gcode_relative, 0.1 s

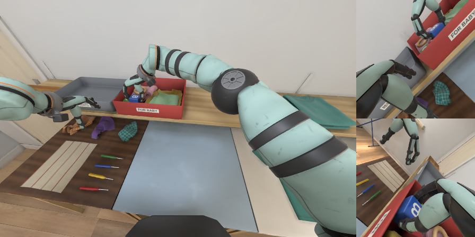R 539 192 408, 1 12 -99, 11 99 12, 35, tips 14 12 105, 18 59 105, 4 60 105. L 434 328 402, 18 -2 -98, -98 11 -18, 81, tips 13 11 103, 18 -87 105, 4 -89 105. Base. Head 0 40. Camera 106 3 698, 73 0 -68, 0 -100 0

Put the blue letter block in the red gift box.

T1 G91 G1 X0.0 Y0.0 Z0.0 A0.0 B0.0 C0.0 S19.9
